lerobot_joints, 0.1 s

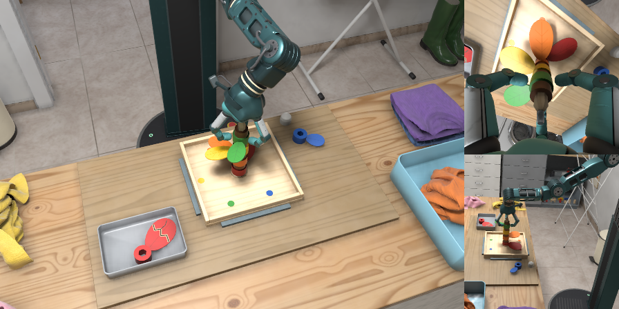R joints -15 50 39 -41 -93 -84, 615 69 175, 0 -2 -100, -14 99 -2, 48, tips 0 -33 137, 28 16 137, -28 16 137. Torso joints 827. Camera 1278 -95 966, -61 13 -78, 18 98 3
{"j1.pos": -15.2, "j2.pos": 49.6, "j3.pos": 38.9, "j4.pos": -40.6, "j5.pos": -93.5, "j6.pos": -83.7, "grip.pos": 32, "thumb_x.pos": 0.0, "thumb_y.pos": -32.7, "thumb_z.pos": 136.9, "index_x.pos": 27.8, "index_y.pos": 16.1, "index_z.pos": 136.6, "middle_x.pos": -27.7, "middle_y.pos": 16.0, "middle_z.pos": 136.6, "t1.pos": 826.6}

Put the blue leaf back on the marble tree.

{"j1.pos": -15.2, "j2.pos": 48.4, "j3.pos": 47.8, "j4.pos": -41.2, "j5.pos": -99.4, "j6.pos": -88.8, "grip.pos": 32, "thumb_x.pos": 0.0, "thumb_y.pos": -32.6, "thumb_z.pos": 136.9, "index_x.pos": 27.9, "index_y.pos": 15.6, "index_z.pos": 136.5, "middle_x.pos": -28.0, "middle_y.pos": 15.7, "middle_z.pos": 136.5, "t1.pos": 826.7}
